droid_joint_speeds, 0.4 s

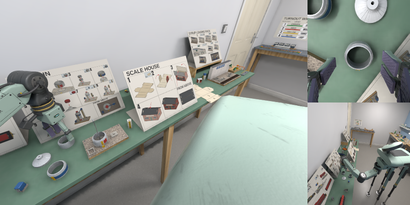R joints -33 101 78 94 -102 -101 12, 729 -134 58, 0 0 -100, 97 25 0, 80. Torso joints 592. Base. Head -54 35. Camera 207 -71 479, 48 -66 -58, -81 -58 0

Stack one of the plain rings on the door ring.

[-0.01, -0.05, 0.04, 0.04, 0.05, 0.04, -0.01, 0.33, 0.000, 0.000, 0.000, 0.000, 0.00, 0.00]
